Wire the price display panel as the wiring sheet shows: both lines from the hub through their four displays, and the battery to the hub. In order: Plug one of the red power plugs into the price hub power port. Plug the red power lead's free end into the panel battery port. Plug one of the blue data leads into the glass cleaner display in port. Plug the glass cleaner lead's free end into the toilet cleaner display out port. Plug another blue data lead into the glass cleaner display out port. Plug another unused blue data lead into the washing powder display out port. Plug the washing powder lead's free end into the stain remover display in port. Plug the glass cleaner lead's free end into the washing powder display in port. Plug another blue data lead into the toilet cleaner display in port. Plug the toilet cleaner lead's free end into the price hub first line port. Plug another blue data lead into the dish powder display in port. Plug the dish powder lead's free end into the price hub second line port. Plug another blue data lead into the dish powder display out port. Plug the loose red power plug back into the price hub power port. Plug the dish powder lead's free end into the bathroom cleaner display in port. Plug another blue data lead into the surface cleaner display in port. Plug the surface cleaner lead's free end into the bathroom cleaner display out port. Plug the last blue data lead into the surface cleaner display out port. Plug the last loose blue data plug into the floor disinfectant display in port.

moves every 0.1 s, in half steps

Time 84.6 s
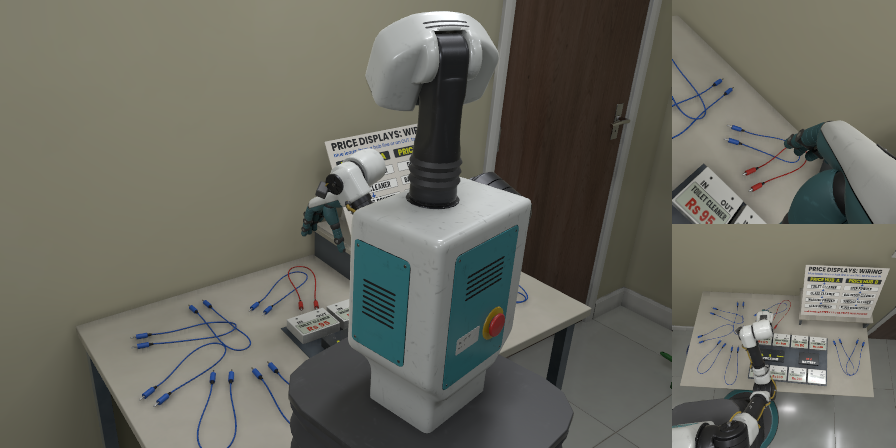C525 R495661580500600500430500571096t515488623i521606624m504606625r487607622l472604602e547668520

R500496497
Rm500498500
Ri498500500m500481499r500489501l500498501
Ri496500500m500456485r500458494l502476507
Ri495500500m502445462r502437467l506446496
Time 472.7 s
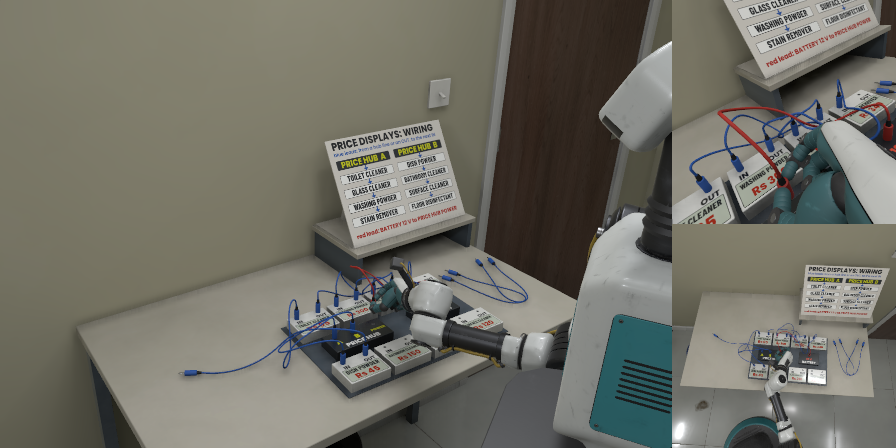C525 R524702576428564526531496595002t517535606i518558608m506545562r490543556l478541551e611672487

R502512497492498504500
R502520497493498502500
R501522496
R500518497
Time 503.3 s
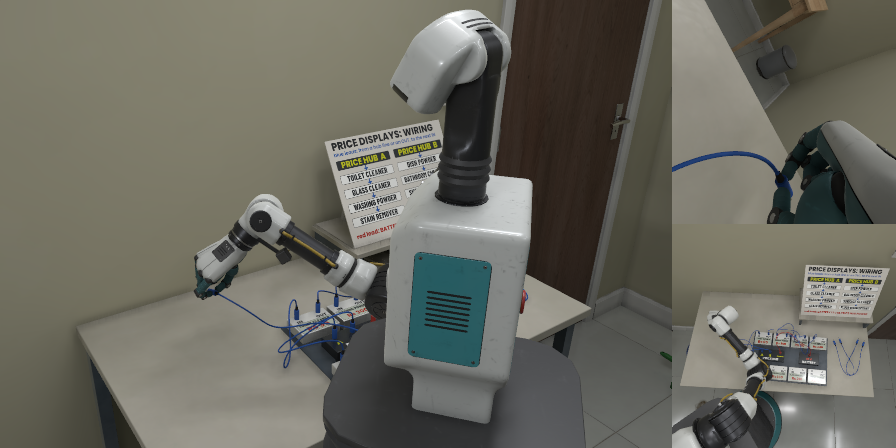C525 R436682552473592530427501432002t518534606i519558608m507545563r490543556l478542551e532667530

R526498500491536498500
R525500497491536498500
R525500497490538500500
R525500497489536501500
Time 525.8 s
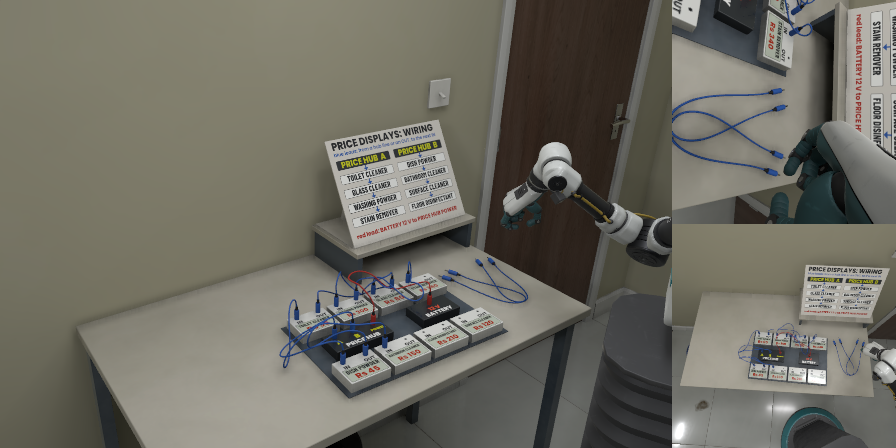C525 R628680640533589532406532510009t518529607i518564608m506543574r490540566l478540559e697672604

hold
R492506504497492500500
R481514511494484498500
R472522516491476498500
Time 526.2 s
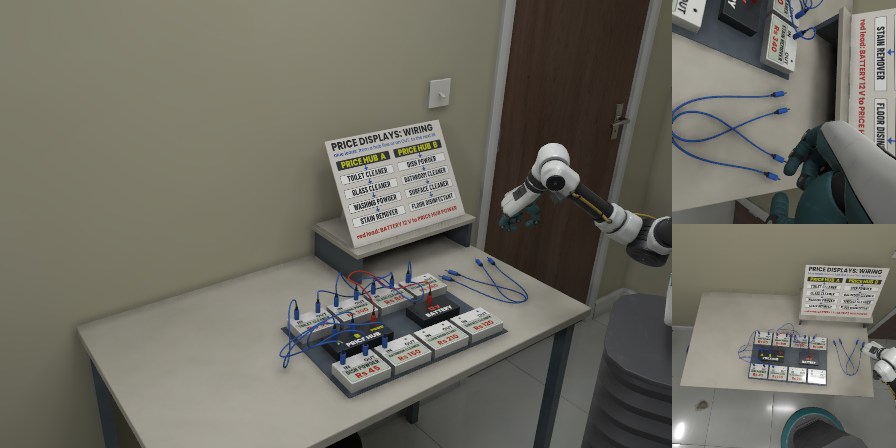C525 R627682641532589532406532504009t518529607i518564608m506543574r490540566l478540559e696672604

R465526516490470500500
R462526513490466503500
R459526511490464503500
R458524508491466505500
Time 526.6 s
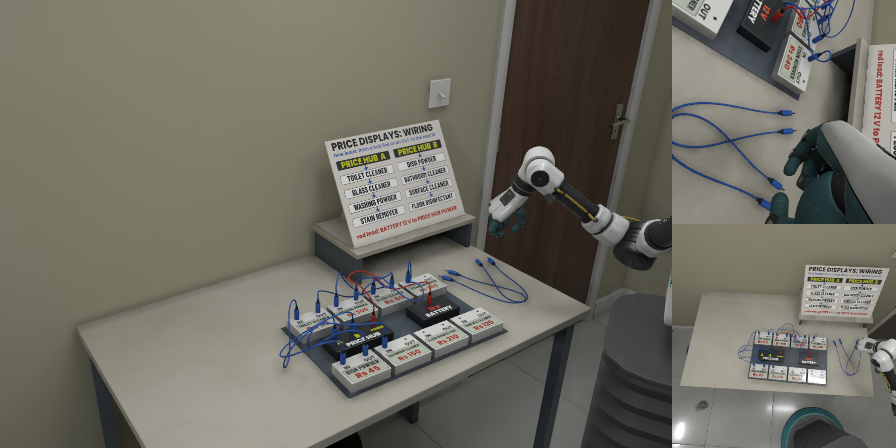C525 R619688645524592532407532480009t518529607i518564608m506543574r490540566l478540560e688674603

R457522507492466507500
R458520502493466509500
R454518500494466511500
R454518497494466513500
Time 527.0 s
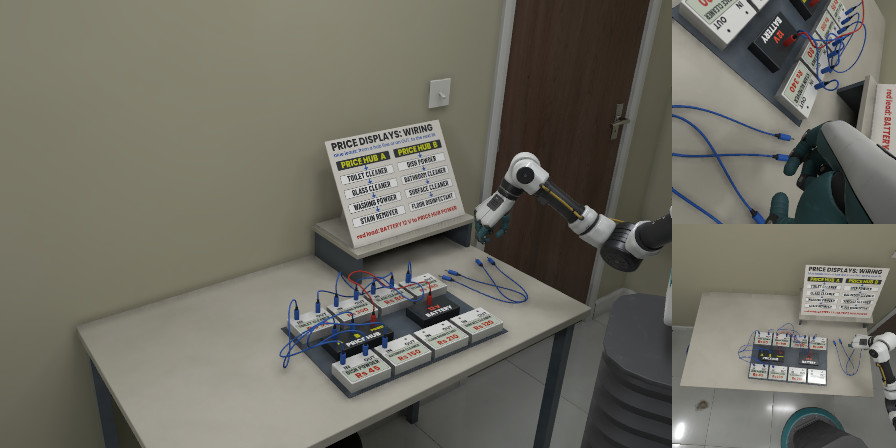C525 R610693646513594531413526459009t518529607i518564608m506543574r490540566l478540560e680674602

R451518494494468513500
R452518493495468516500
R449516490495468516500
R447516489496468518500
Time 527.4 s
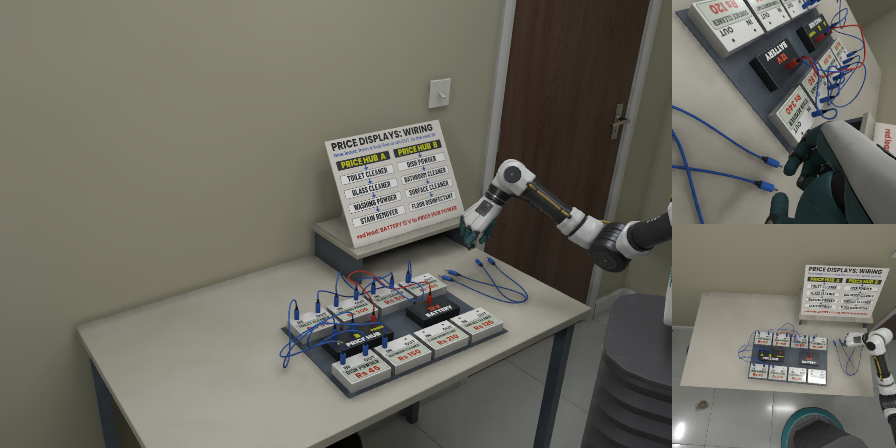C525 R598698645494596527424514436009t518529607i518564608m506543574r490540566l478540560e672674600

R446518485496470518500
R450522486498472519500
R453526486498476519500
R464532487499482514500
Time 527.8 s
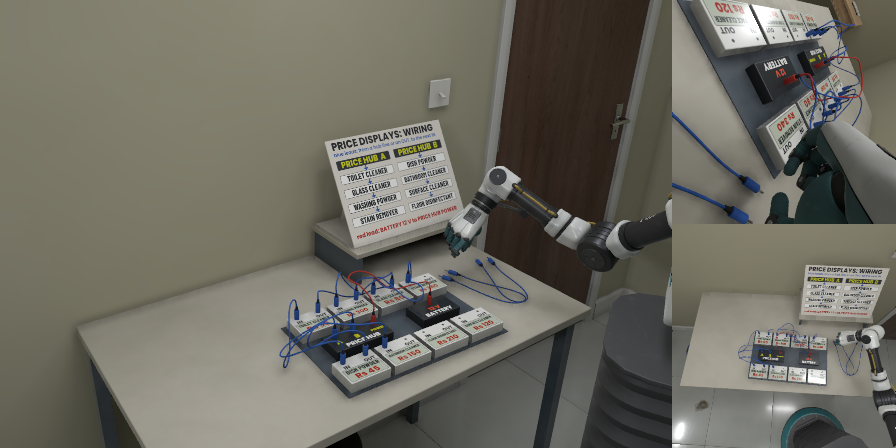C525 R586703642477595522438503421009t518529607i518564608m506543574r490540566l478540560e664673599

R476532489500488510500
R488520493501494506500
hold
hold
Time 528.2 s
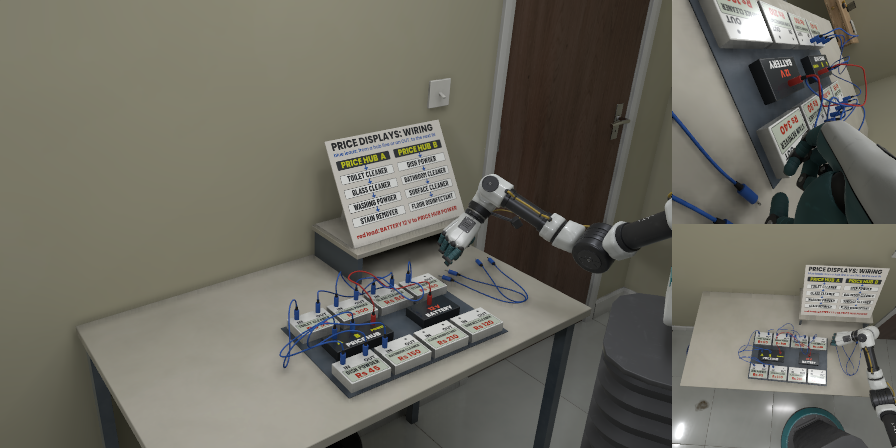C525 R582708641471594520443500418009t518529607i518564608m506543574r490540566l478540560e662673597

hold
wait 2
R504496498
hold
hold
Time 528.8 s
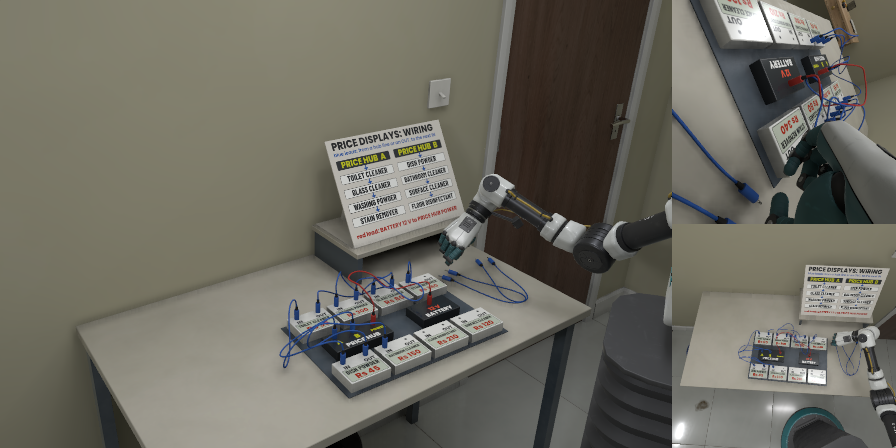C525 R583708641471594520443500418009t518529607i518564608m506543574r490540566l478540560e662673597

hold
R500502497505500507500
R497510498510498513500
R495516496514498518500
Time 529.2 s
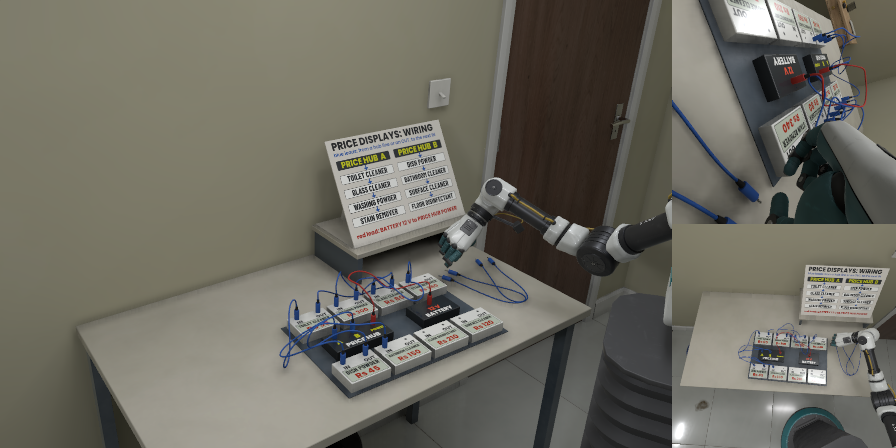C525 R582709641467592523443500418009t518529607i518564608m506543574r490540566l478540560e664675597

R495518496515500522500
R495522496515500522500
R497526498515498522500
R497526498515498520500
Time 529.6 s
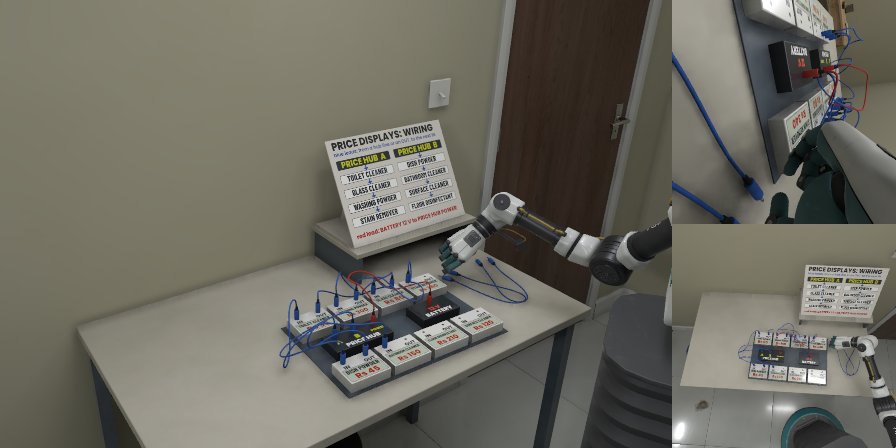C525 R580715642452581533444500417009t518529607i518564608m506543574r490540566l478540560e672680594

R500528497512500517500
R498528496507500511500
R501530496
R498522496
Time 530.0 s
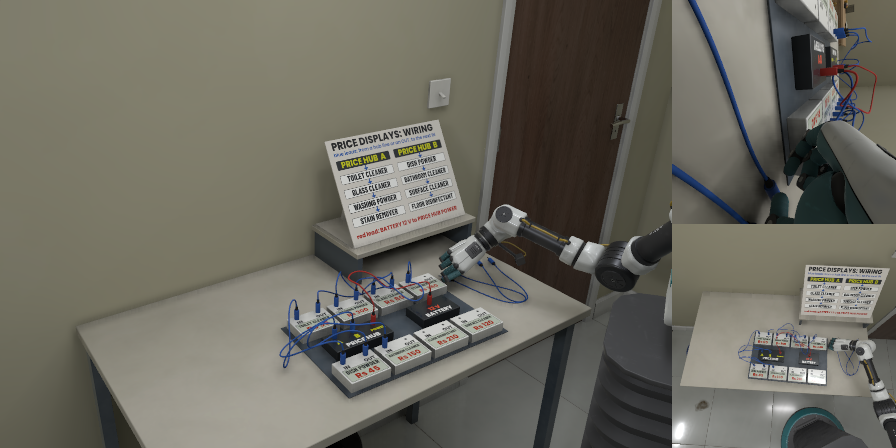C525 R580720642447576537444500417009t518529607i518564608m506543574r490540566l478540560e675682592

R499516494
R499508494
R501508496
hold
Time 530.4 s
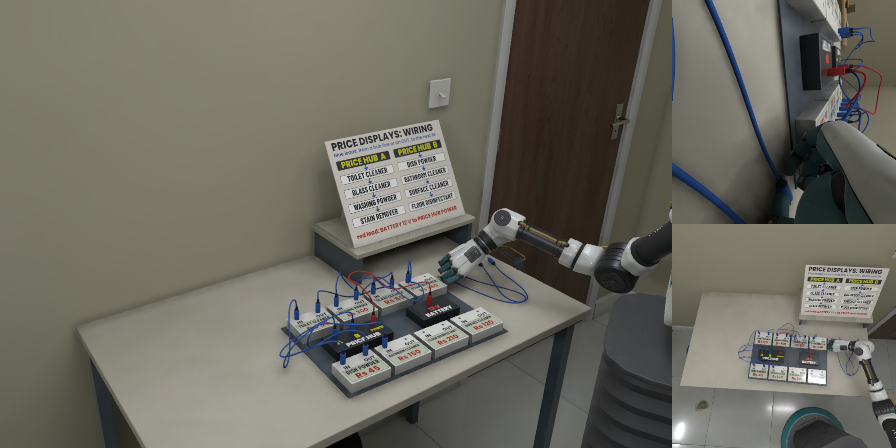C525 R579723641447576537444500417009t517530606i518564607m506543574r490540566l478540560e674683591

hold
hold
Rt500505500i500495500
hold
hold
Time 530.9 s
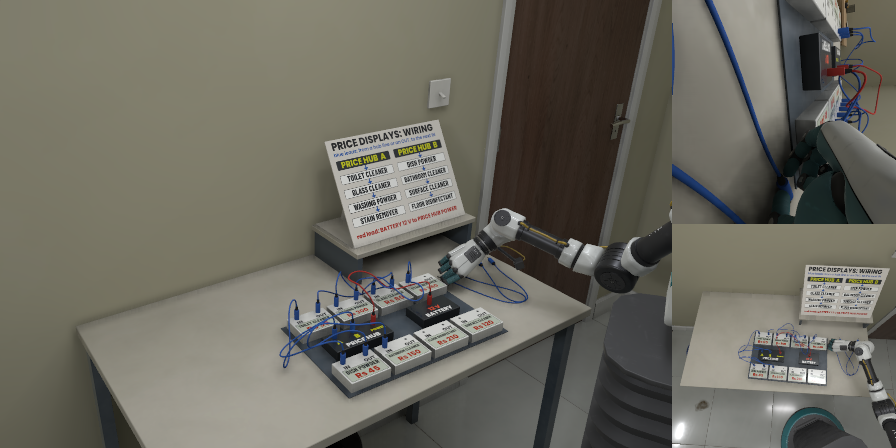C525 R579723641447576537444500417006t517532606i518562607m506543574r490540566l478540560e674683591

Ri500495500
Rt500501500
Ri500496500
Rt501501499i501497499
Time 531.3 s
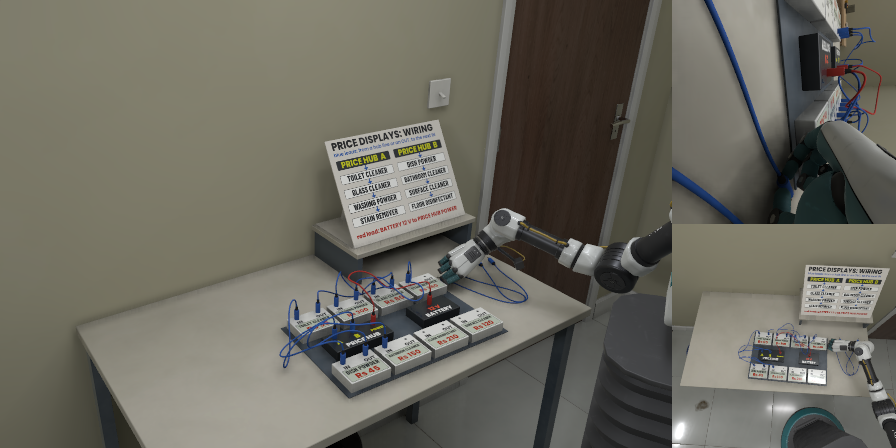C525 R579723641447576536444500417002t517534606i518559608m506543574r490540566l478540560e674683591

Rt501506496i501494496m500500498r500500497l500500498
Rt502510494i502490494m501500497l501500497
R503494500t501509495m501500497r500500497
R502484497t501511495i502490495m500500497r500500497l501501498
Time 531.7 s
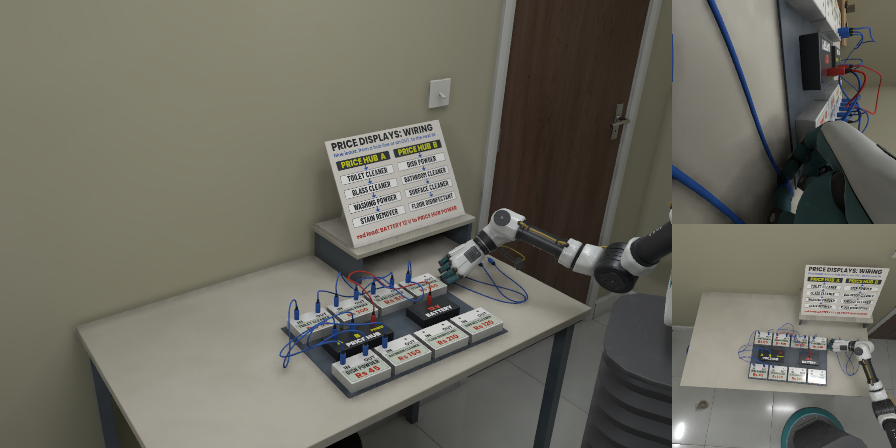C525 R579723641447576536444500417001t518535605i518558607m506543571r490540563l479540557e674683591

R501468498t501509496i502491496m500500497r500500497l500500498
R500456497t500505498i501494498m500500497r500500497l500500498
R500446497t500504498i500496498m500500497r500500497l500500498
R501444496m500500497l500501498
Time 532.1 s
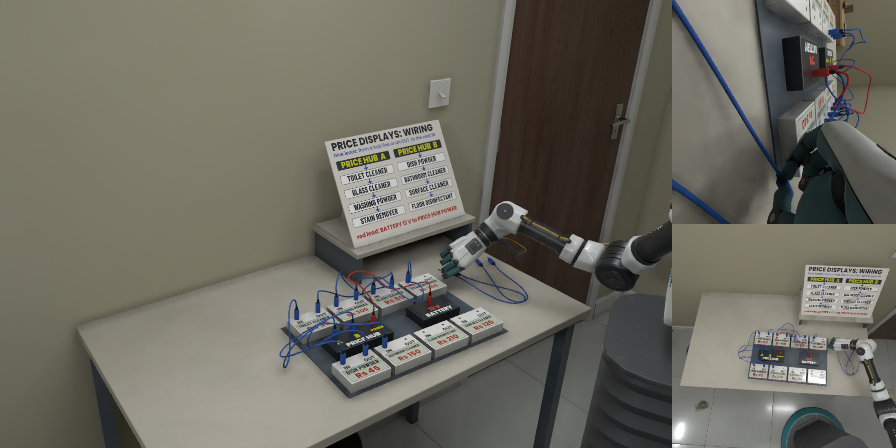C525 R579717641447577537444500417001t518535606i519558608m507543567r491540560l479540555e675682592

R501460498m500500497r500501498l500501498
Rm500501498l500501498
hold
Rm500501499r499501499l500501498
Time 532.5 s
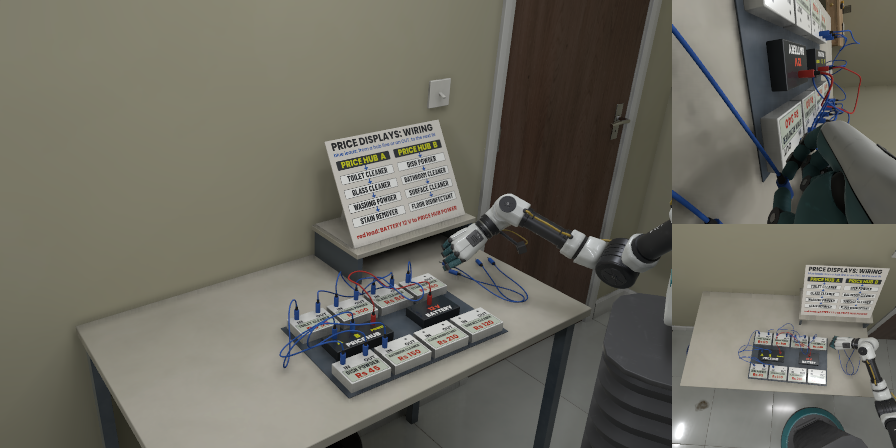C525 R579711641447577537444501417001t517535606i518558607m507544564r491541557l478541552e676681594

hold
hold
R507474495500496500500t501505497i501495497m500501499r500502499
R515448494502490501500t501507496i501493496
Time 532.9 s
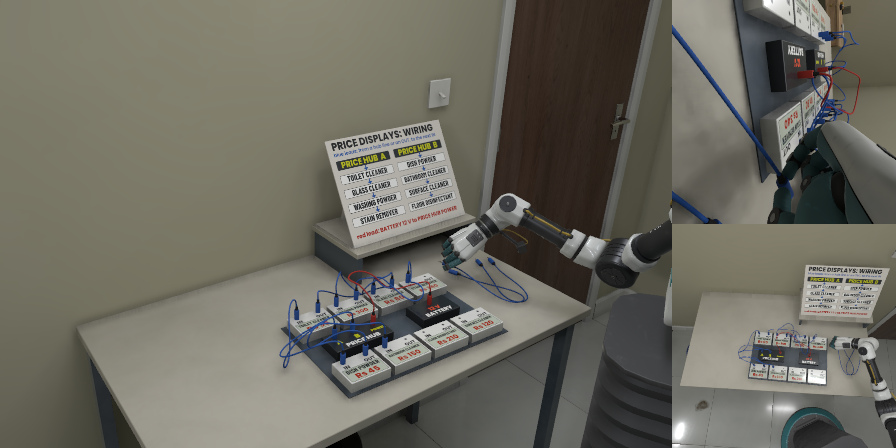C525 R580710641447577536445500417002t518535606i518558607m507545563r490542556l478542551e676681594

R522422495500486500500
R528408494498484499500t501509496i502491496
R529396495497484498500t501511495i502490495
R532396495492486497500t501513493i502488493
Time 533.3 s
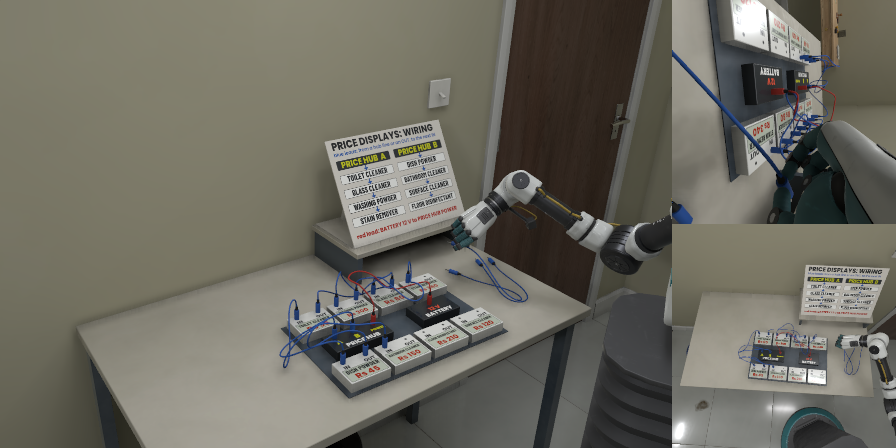C525 R584695640444577531452500412002t518534606i519558608m507545563r490543556l478542550e681674602

R532394495491486498500t501515492i502486492
R531394494491488498500t502517491i503485491
R529396495493490499500t502518489i503483489
R529396495493490499500i502483488
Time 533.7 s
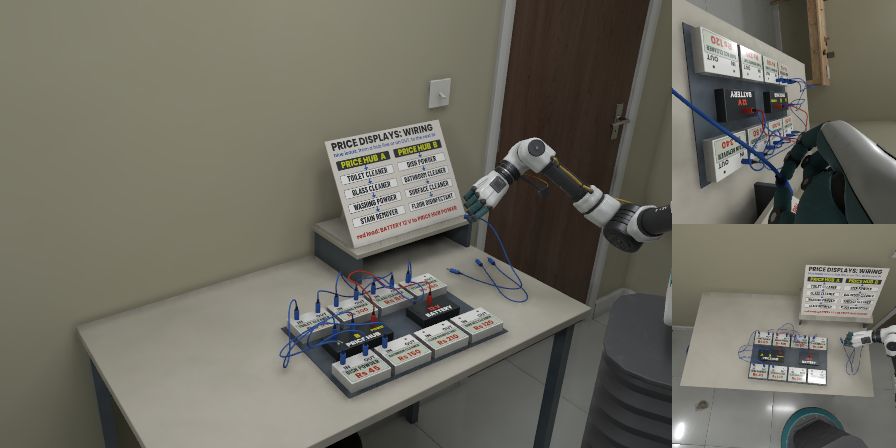C525 R591671639443579521461496408001t517535606i520558608m507545563r490543556l478542550e685663611

R527396495493492502500
R524396496495494503500
R524396496495494506500t503516491i502485490
R522396497494496508500t503514492i502486491
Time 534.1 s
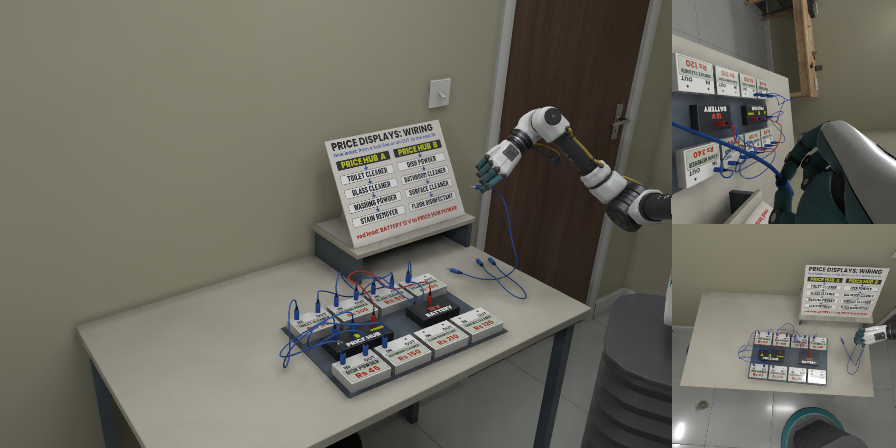C525 R596650638440578515466491406001t517535606i519558608m507545563r490543556l478542550e687653617

R520396498495498509500t503512494i502488493
R517396498496498512500t502508496i501492495
R515396497496498515500
R512396497496500518500i496492495
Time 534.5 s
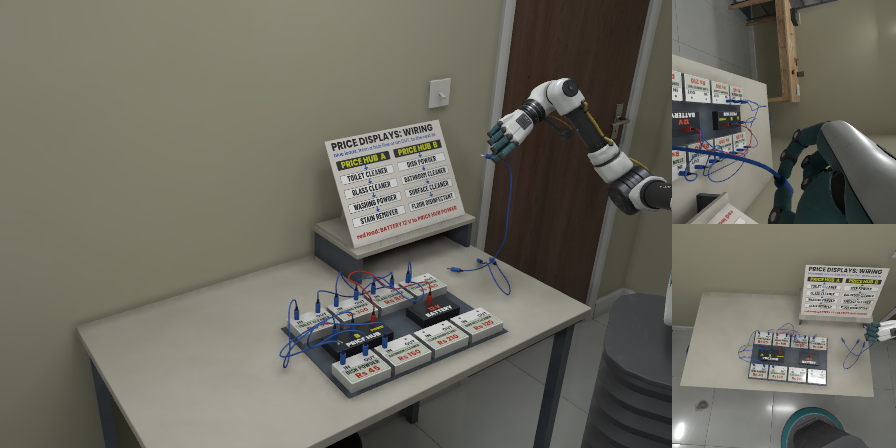C525 R599631639434575511468486406001t517536606i522557608m507545563r490543556l478542550e687643621

R510396497497502520500
R510398497495502522500
R507408498494502521500
R507424495494500518500
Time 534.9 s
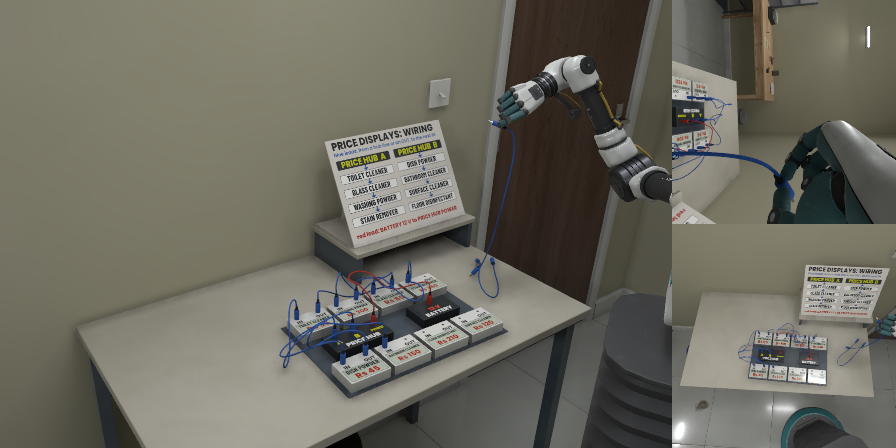C525 R601608639423564510470478407002t518535607i519557608m507545563r490543556l478542550e686636623

R518454481496494505500
R531480464499486494500
R540492455503482487500
R542496454501480486500
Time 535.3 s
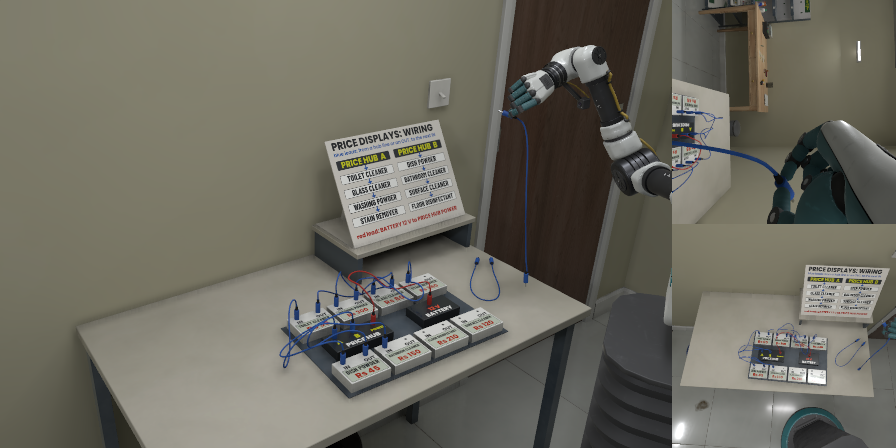C525 R607603633424565503477477405002t518535607i519557608m507545563r490543556l478542550e688633623

R542496454501482486500t502510495i501490494
R542496454501482486500t502512494i502489493
R543496452500482484500t502514492i503487492
R544494451497482485500t502516491i503486491
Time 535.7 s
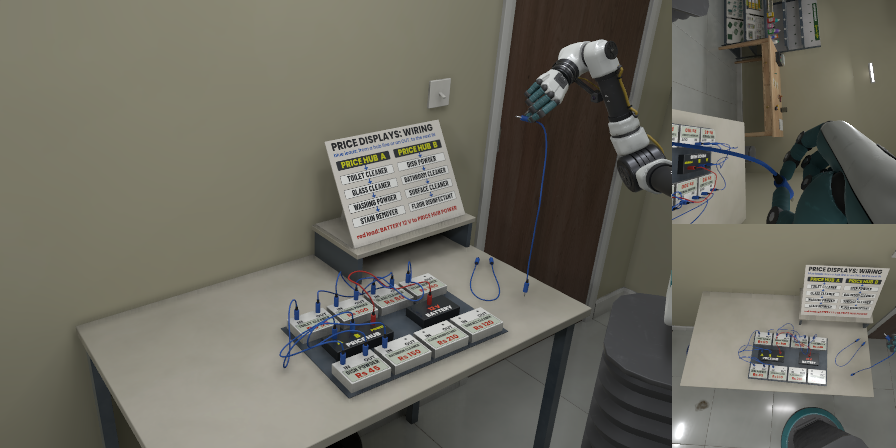C525 R616603623431572494487480403002t518535607i520557608m507545563r490543556l478542550e691630624

R543494452494482485500t502517489i502484489
R543496455494482485500t502519489
R543496455493482487500
R540496455493480487500t501517490i503485490
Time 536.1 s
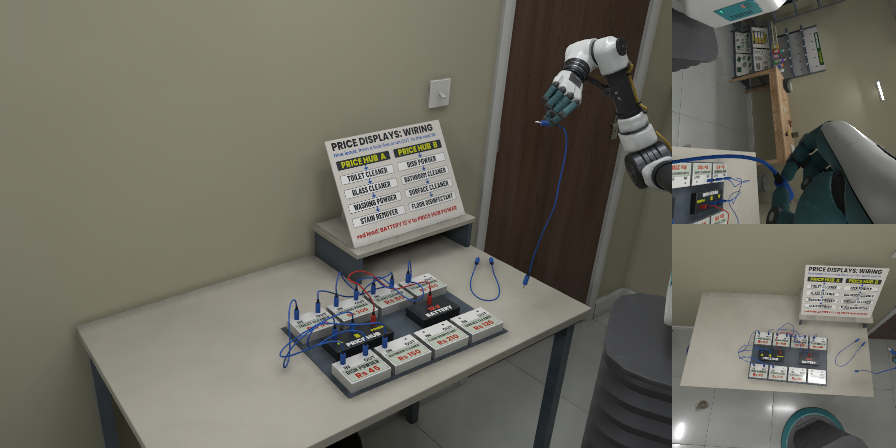C525 R625603614440578483497477403002t519535607i518557608m507545563r490543556l478542550e696628624

R539496457493480487500t502518488i504484489
R532500459494482485500
R510524467492490484500
R483552479494498482500t501517489i503485490
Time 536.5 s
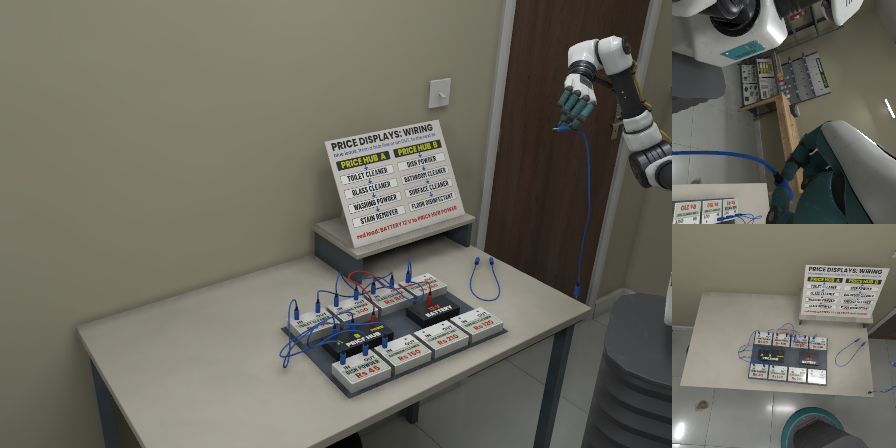C525 R632605606451583473505472404002t519535607i518557608m507545563r490543556l478542550e698628623

R463576486497508478500t500512492i502489493m500500499r500500499
R449586488503518474500t500509494i502492495
R441590484503526474500t500511493i502490494
R440584483503528477500t501514492i503488493m500500501
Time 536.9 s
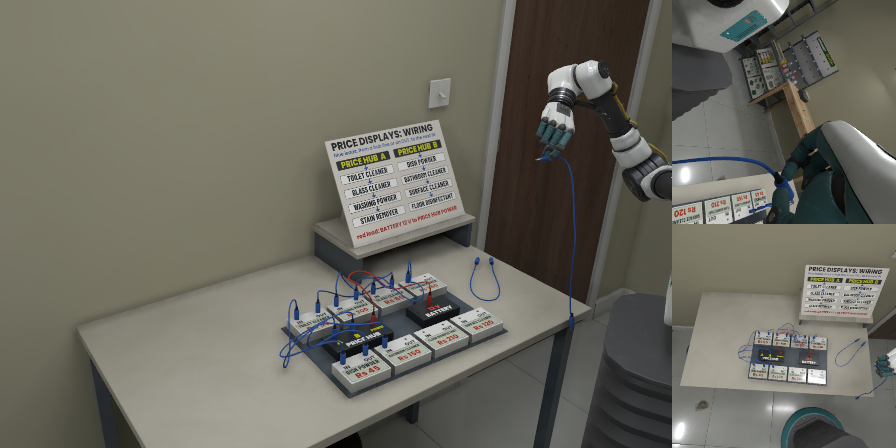C525 R623623604463590477490471405002t518534607i519557608m507545562r490543555l478542550e695637622

R440584483502528478500t501515491i503487492
R435584482496528479500t501517490i503485490
R434584481489528481500t502519488i504484489
R434580481485528483500
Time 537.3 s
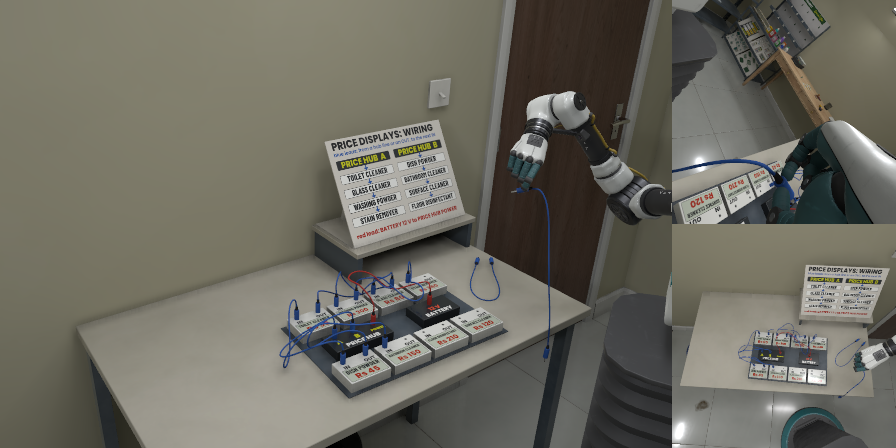C525 R610641600474594480467472410002t518534607i519557608m507545563r490543555l478542550e686652617

R446564485482528484500
R459548488482528484500
R465540490481528482500
R467540490481528482500
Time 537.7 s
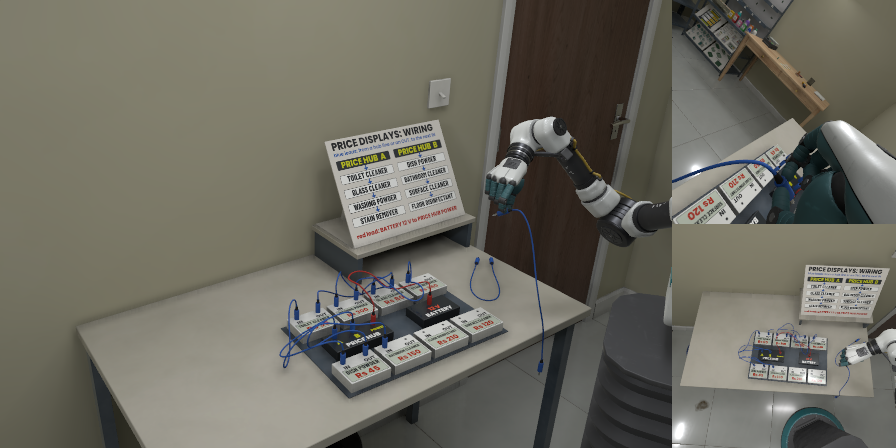C525 R600653598481594471447466423002t518534607i518557608m507545563r490543555l478542550e680663611

R469542488481528482500t501517490i503485491
R470540486481528482500t501518489i503485490
R471540485479528481500t501514492i503488493m500500499
R472540483479528481500t500509495i501492495
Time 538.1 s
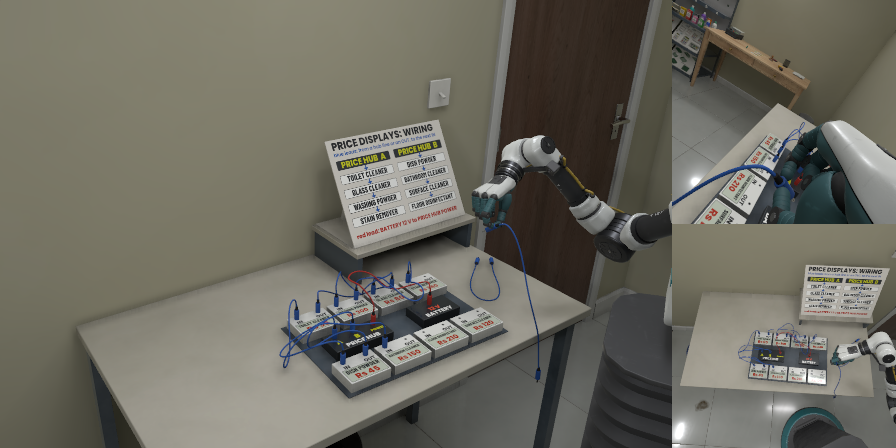C525 R594663595487591460428464441002t518535607i518557608m507545563r490543555l478542550e677670605

R472540483479526481500
R474540482479526481500
R475540483480526480500
R476542481480526480500
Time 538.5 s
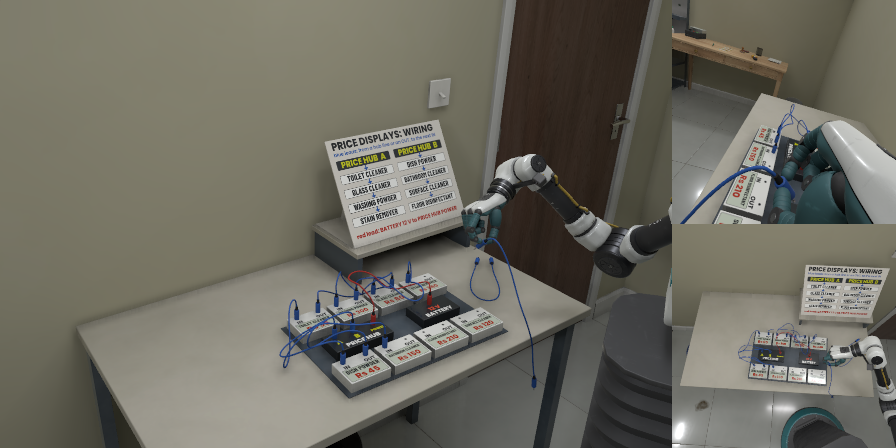C525 R588672592491586449413468461002t517535607i518557608m507545562r490543555l478542550e675677598

R476542481481526482500
R478544480479526481500
R479542481479526481500
R480544480479526481500
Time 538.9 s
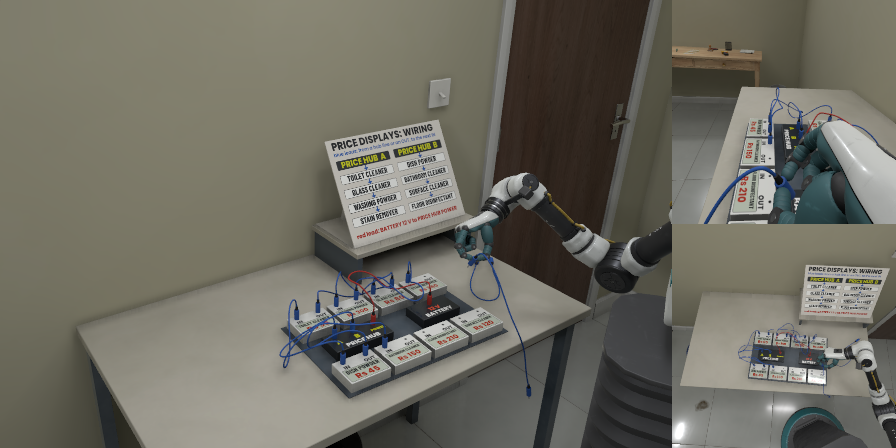C525 R584680588493579439405476480002t517535607i518557608m507545562r490543555l478542550e674684590

R480548480479526481500
R482550478479526481500
R483554479481526482500
R485556480482522484500
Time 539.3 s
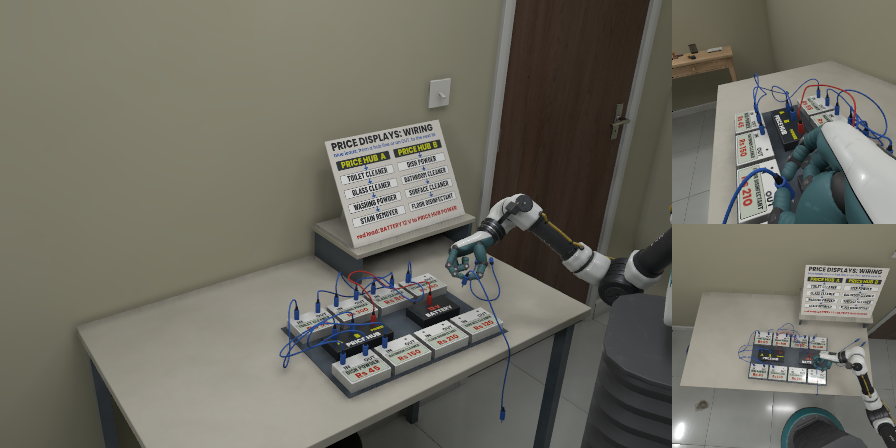C525 R580692584490569428401489504002t517535607i518557608m507545562r490543555l478542550e674689581

R490554484487516487500
R494548488492510491500
R498528493497506498500
hold
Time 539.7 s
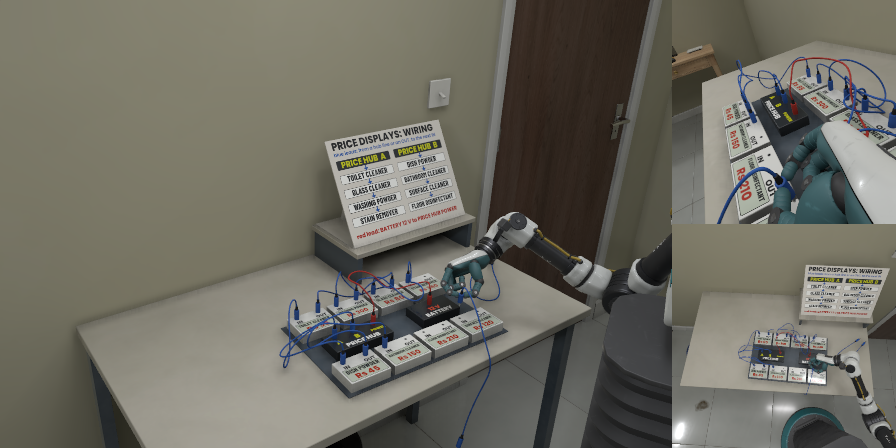C525 R578701581488564424401497512002t517535607i518557608m507545562r490543555l478542550e674692575

hold
hold
hold
hold
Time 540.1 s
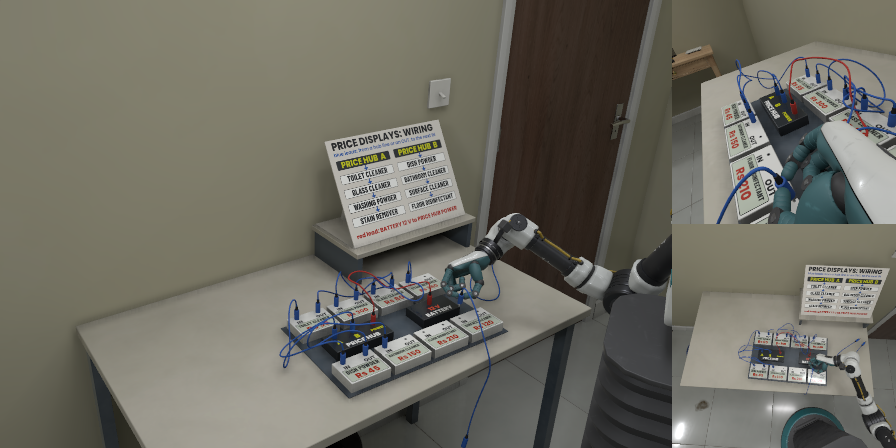C525 R578702581488564424401496513002t517535607i518557608m507545562r490543555l478542550e674692575

hold
hold
hold
hold
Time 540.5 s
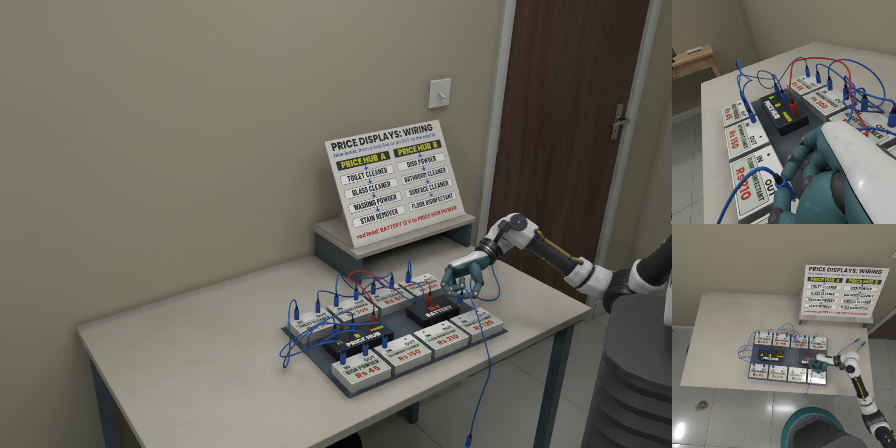C525 R578702581488564424401496513002t517535607i518557608m507545562r490543555l478542550e674692575

hold
hold
hold
hold
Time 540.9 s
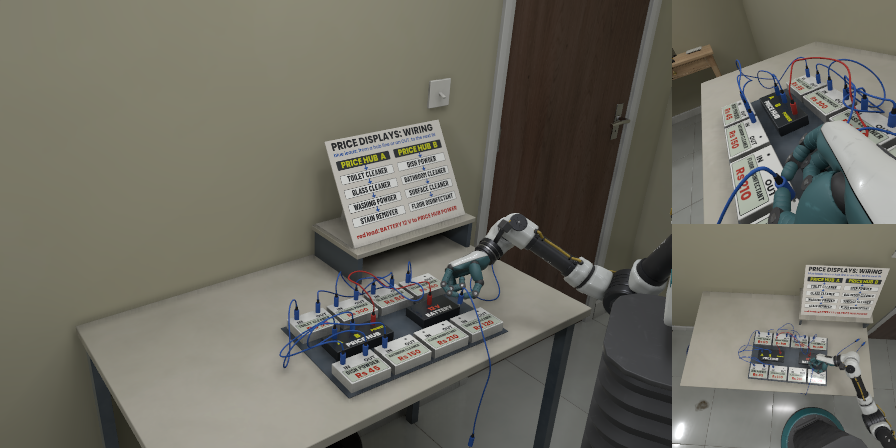C525 R578702581488564424401496513002t517535607i518557608m507545562r490543555l478542550e674692575

hold
hold
hold
hold
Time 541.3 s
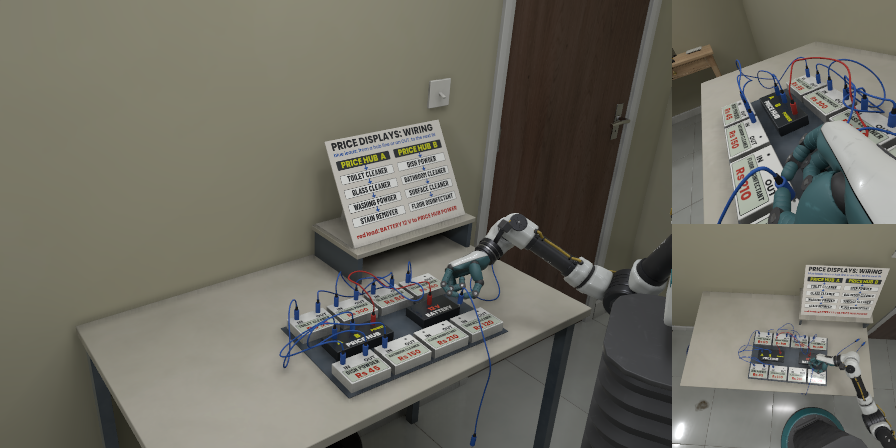C525 R578702581488564424401496513002t517535607i518557608m507545562r490543555l478542550e674692575

hold
hold
hold
hold
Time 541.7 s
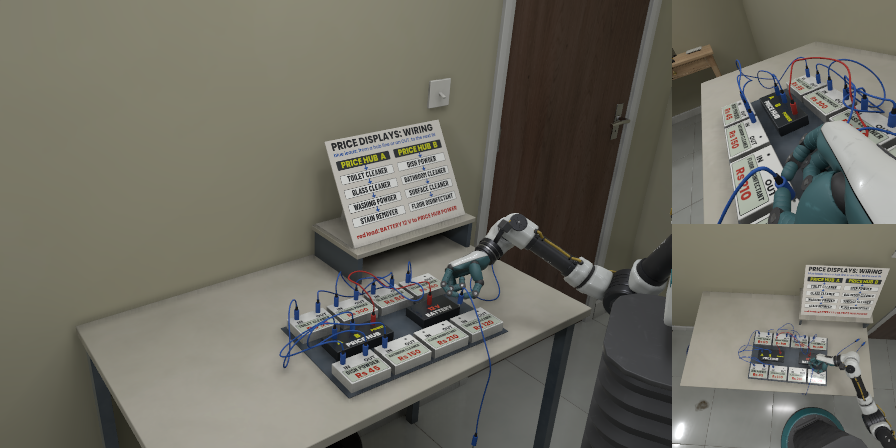C525 R578702581488564424401496513002t517535607i518557608m507545562r490543555l478542550e674692575

hold
Rt502508496m500500501
hold
hold
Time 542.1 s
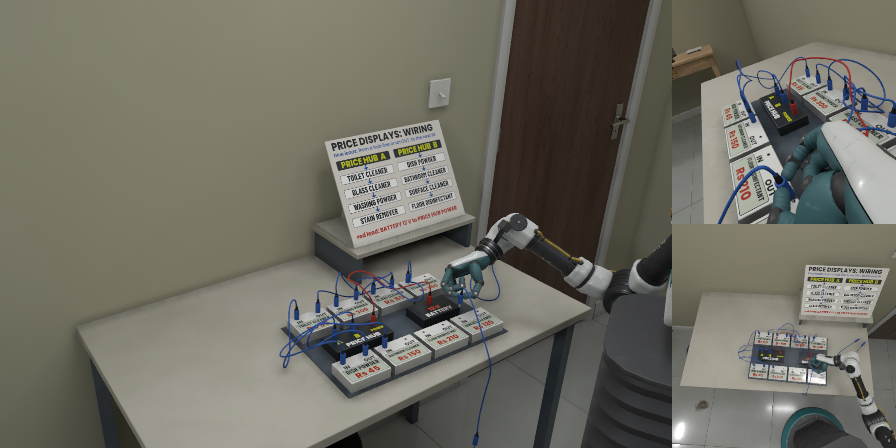C525 R578702581488564424401496513002t518535607i518557608m507545563r490543555l478542550e674692575

hold
hold
hold
hold
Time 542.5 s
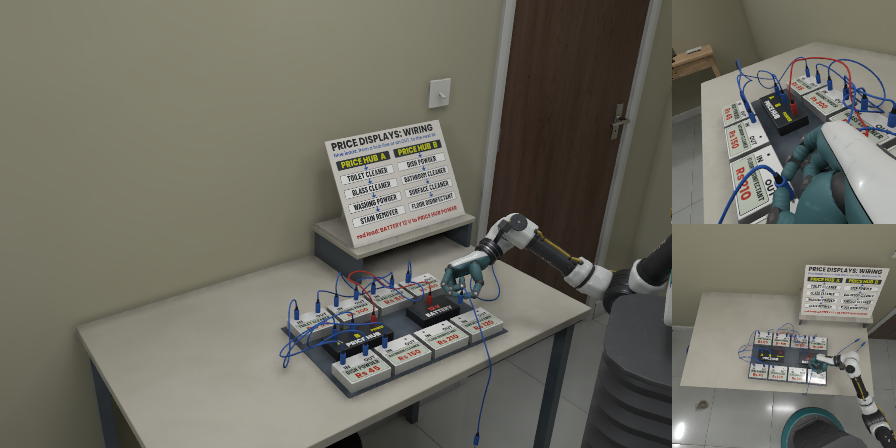C525 R578702581488564424401496513002t518534607i518557608m507545563r490543555l478542550e674692575

hold
R502478497
R504456495
R508430493
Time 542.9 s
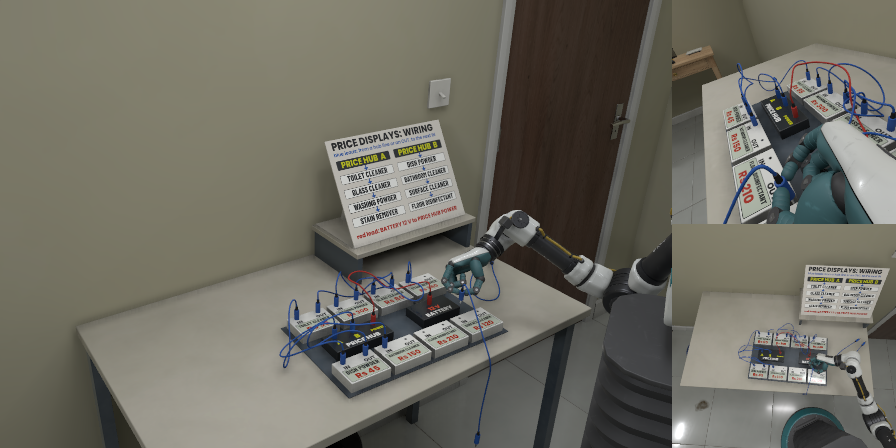C525 R578698581487564424401496513002t518534607i518557608m507545563r490543555l478542550e674692576

R512418491
R517402491502496504500
R523396490501492508500t501510494i502491494
R529396489501490511500t501509495i502491495
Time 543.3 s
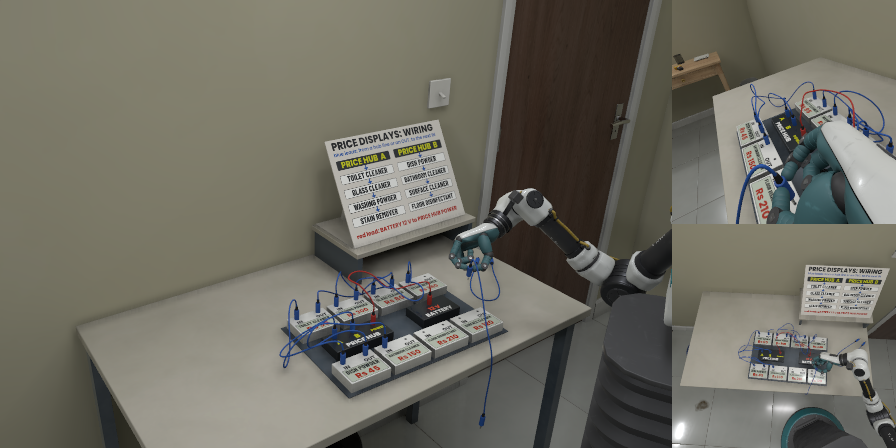C525 R581682580487565425401494512002t518534607i518557608m507545563r490543555l478542550e675689583

R534398489500488513500t501510494i502491494
R539398490500488513500t501512493i502489493
R542398492503490512500t501514492i502487492
R542400492503490512500t501516491i503486491
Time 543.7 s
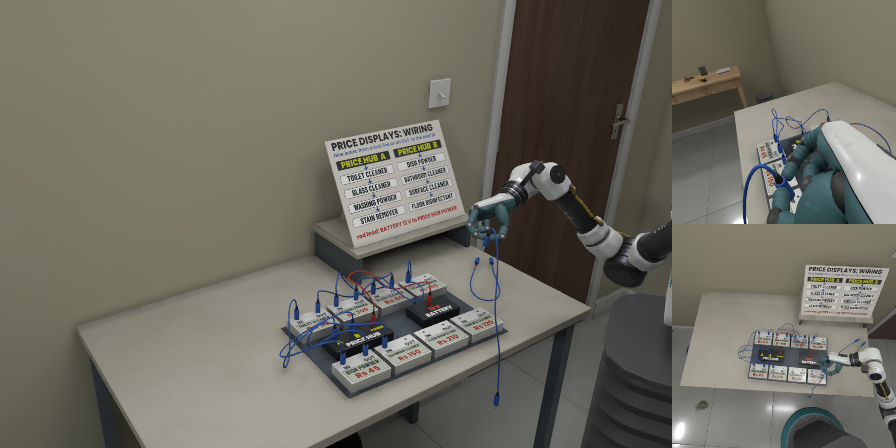C525 R589659579487565425401484503002t518534607i519557608m507545563r490543555l478542550e682679597

R543402493500490513500t502518489i503484489
R544400496500490513500
R541402499501490511500
R534404502501490511500
